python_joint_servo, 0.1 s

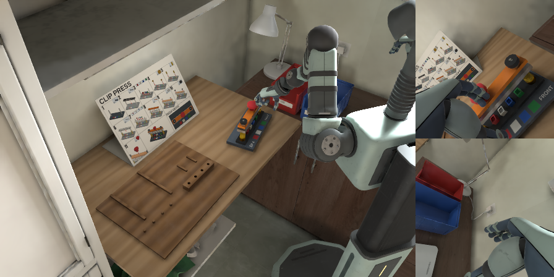R joints 171 67 44 117 79 -12 -45, 427 -350 317, 0 0 -100, 100 0 0, 81, tips 13 -10 103, 18 89 104, 3 90 105, -11 90 102. L joints 145 -9 21 116 39 -9 55, 491 178 150, 1 0 -100, -69 -73 0, 50, tips 12 -6 104, 20 -72 105, 6 -66 104, -9 -34 56. Torso joints 754. Base. Camera -574 757 1091, 70 -21 -69, -30 -96 0
right.servo_j([2.983, 1.170, 0.775, 2.049, 1.381, -0.209, -0.787])
right.gripper.move(0.081)
right.move_thumb(0.013, -0.010, 0.103)
right.move_index(0.018, 0.089, 0.104)
right.move_middle(0.003, 0.090, 0.105)
right.move_ring(-0.011, 0.090, 0.102)
left.servo_j([2.539, -0.158, 0.373, 2.031, 0.689, -0.158, 0.968])
left.gripper.move(0.050)
left.move_thumb(0.012, -0.006, 0.104)
left.move_index(0.020, -0.072, 0.105)
left.move_middle(0.006, -0.066, 0.104)
left.move_ring(-0.009, -0.034, 0.056)
torso.move(0.754)
base.move(0.000, 0.000, 0.000)

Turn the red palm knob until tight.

right.servo_j([2.979, 1.167, 0.775, 2.046, 1.379, -0.209, -0.788])
left.servo_j([2.562, -0.114, 0.345, 2.107, 0.678, -0.107, 0.961])
left.gripper.move(0.052)
left.move_middle(0.005, -0.069, 0.105)
